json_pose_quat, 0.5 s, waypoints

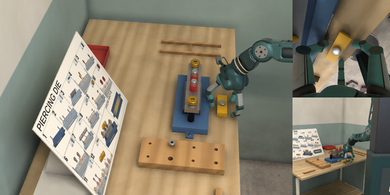R 426 124 817, 5 3 -100, -82 -57 -6, 70, tips 0 -46 153, 36 21 152, -36 21 152. Base. Camera -131 1168 1849, 49 -57 -66, -75 -66 0
{"arm": {"position": [0.426, 0.124, 0.817], "rotation": [0.026, -0.886, 0.462, -0.015], "gripper": 0.070, "thumb": [0.000, -0.046, 0.153], "index": [0.036, 0.021, 0.152], "middle": [-0.036, 0.021, 0.152]}, "base": [0.000, 0.000, 0.000]}

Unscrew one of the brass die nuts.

{"arm": {"position": [0.426, 0.124, 0.857], "rotation": [0.027, -0.884, 0.466, -0.015], "gripper": 0.049, "thumb": [0.000, -0.033, 0.153], "index": [0.028, 0.017, 0.152], "middle": [-0.029, 0.017, 0.152]}}
